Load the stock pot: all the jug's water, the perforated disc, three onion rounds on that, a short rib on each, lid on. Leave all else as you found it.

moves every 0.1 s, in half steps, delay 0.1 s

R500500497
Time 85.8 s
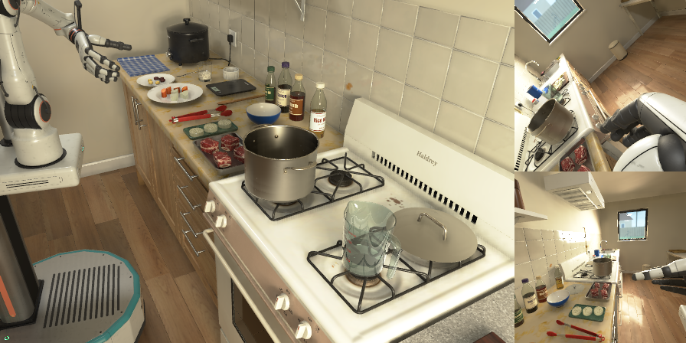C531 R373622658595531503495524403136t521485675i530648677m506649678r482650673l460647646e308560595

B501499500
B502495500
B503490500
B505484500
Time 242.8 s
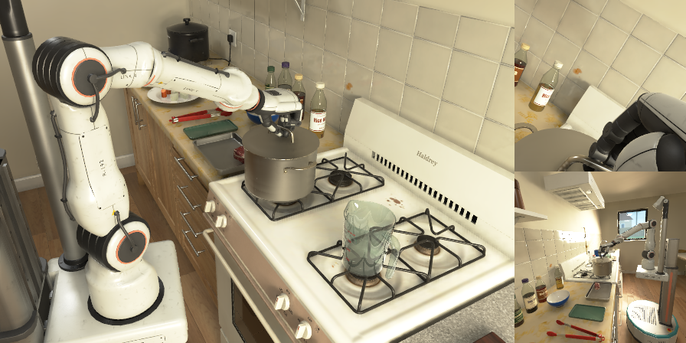C531 R519643547520593531572464559000t522561674i533573676m508571676r486560581l469559573e424560427

Rt500487501i501511501m501513501r500498506l500499506
Rt500482501i501514501m500513500l500499504
Rt500477501i500515501m500516501r500500503l501500502
Rt499477502l501500502
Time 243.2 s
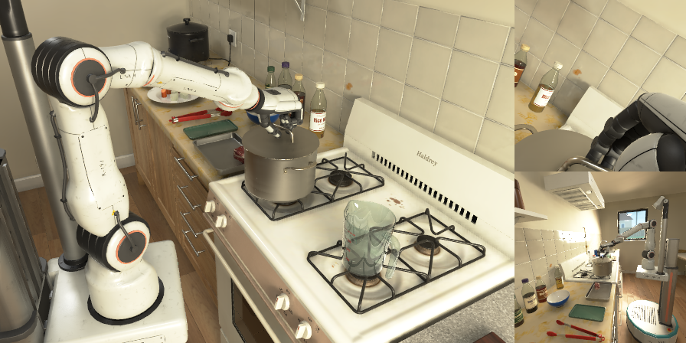C531 R519642547521593531572464559014t522551675i534586678m509585677r486558587l469556580e424560427

Rt499479502r500500503l501500502
Rt499481502r500500503l500500502
Rt498481503r500500503l500500502
Rt498482503l501499502
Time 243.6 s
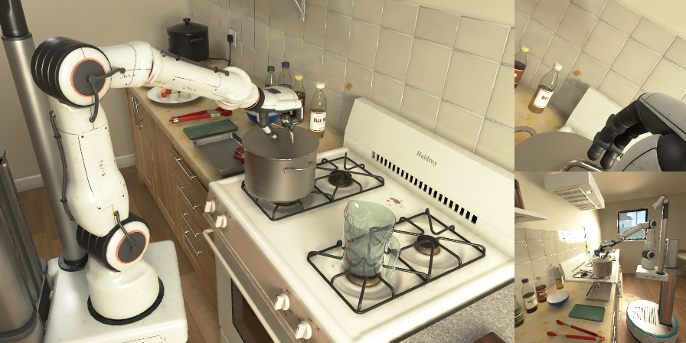C531 R519641547520593531572464559032t522540674i534594678m509594678r486558591l469556583e424560427

R501510494t498482503r500499502
Rt498483503
Rt498483503
hold
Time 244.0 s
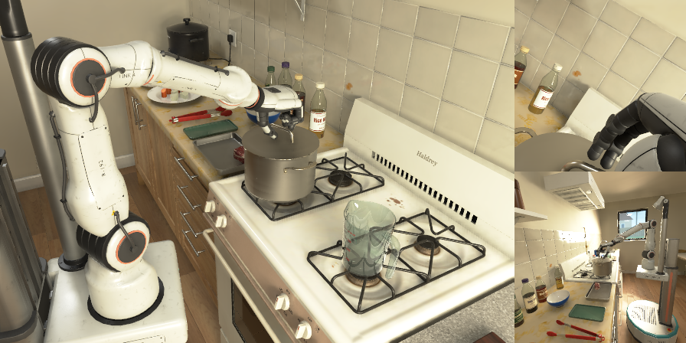C531 R519641547520593531572464559035t522538675i534594678m509594678r486557594l470555585e424560427

R498498488
R493480482t498483503
R488462476499496498500t498487502
R484450474500490497500t500502501
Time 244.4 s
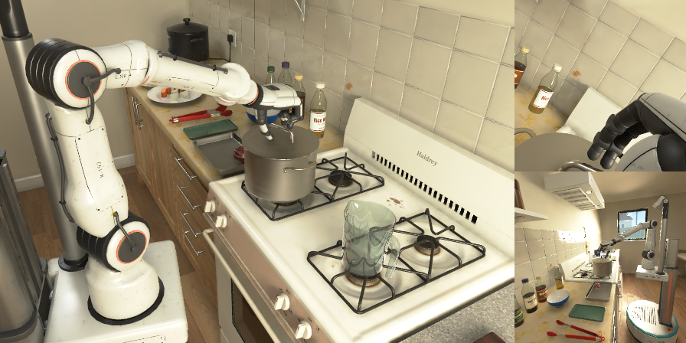C531 R517638545520593531572465559050t520523678i534594678m509594678r486557594l470555585e422560425

R479448475502486496500t501514499
R478458480502486496500t501515498
R479464481502484496500t501511498
R479466481499482496500
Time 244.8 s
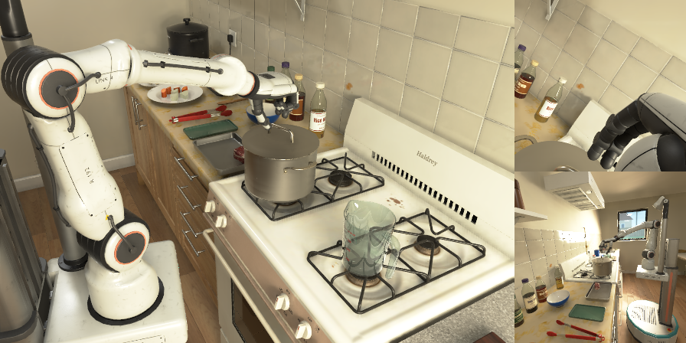C531 R513628540520592534565462566037t521536677i534594678m509594678r486557594l470555585e416561418

R476462478501480494500
R472456476501476494500
R471454475501474494500
R471452475502474493500
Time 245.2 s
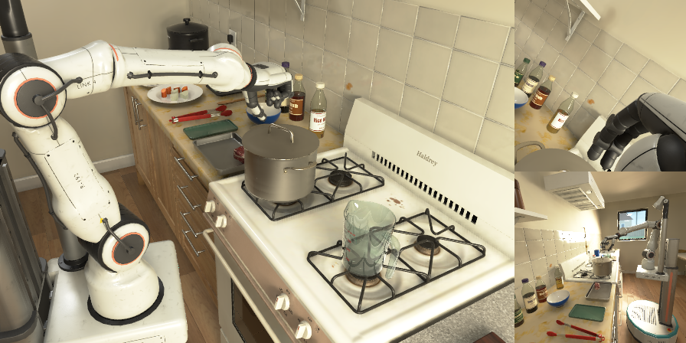C531 R507619536519591537552459575034t521538677i534594678m509594678r486557594l470555585e410563413

R475456476502476493500
R481466480501482494500
R487478487499488498500
hold
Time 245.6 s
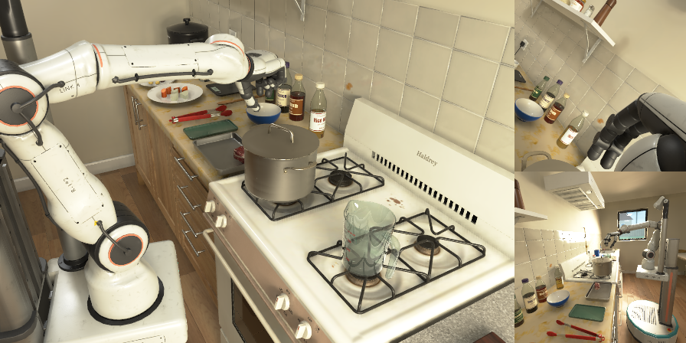C531 R502611532518590540537456582034t521538677i534594678m509594678r486557594l470555585e403565411

R500498497
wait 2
R500500497
hold
R500500497
hold
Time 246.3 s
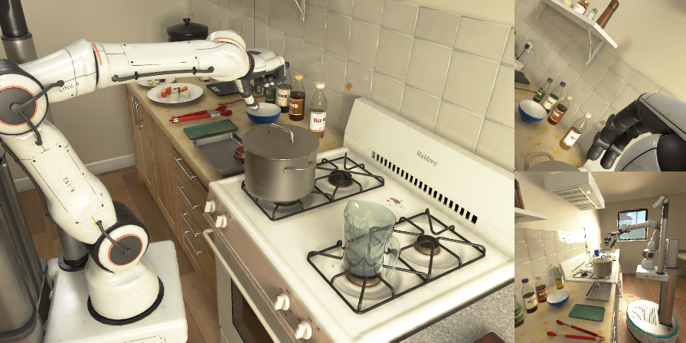C531 R502610531517590540536456582034t521538677i534594678m509594678r486557594l470555585e403565411

R502500499
hold
R500500497
hold
hold
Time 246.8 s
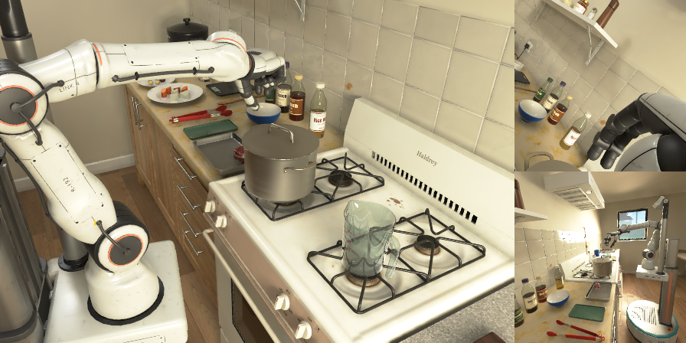C531 R502611531517590540536456582034t521538677i534594678m509594678r486557594l470555585e403565412

hold
hold
hold
hold
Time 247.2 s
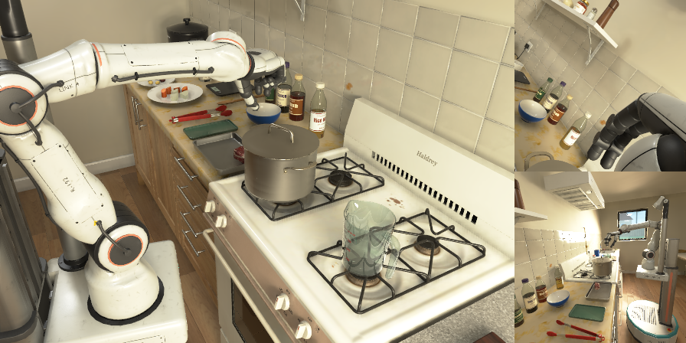C531 R502611531517590540536456582034t521538677i534594678m509594678r486557594l470555585e403565412

hold
hold
hold
hold
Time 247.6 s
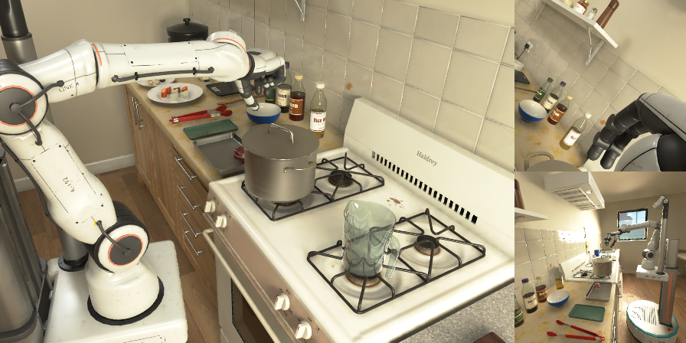C531 R502611531517590540536456582034t521538677i534594678m509594678r486557594l470555585e403565412

done
